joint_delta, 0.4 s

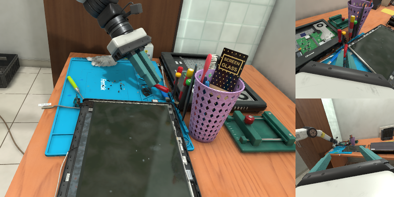R joints 18 40 1 123 87 77 14, 562 -24 256, 30 95 -7, 95 -30 1, 110. L joints 41 73 -25 47 87 44 -111, 735 702 49, 77 5 -64, -5 -99 -13, 11. Camera 1041 243 343, -48 69 -54, 77 62 12

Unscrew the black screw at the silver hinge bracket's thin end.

L502488477525491564474489
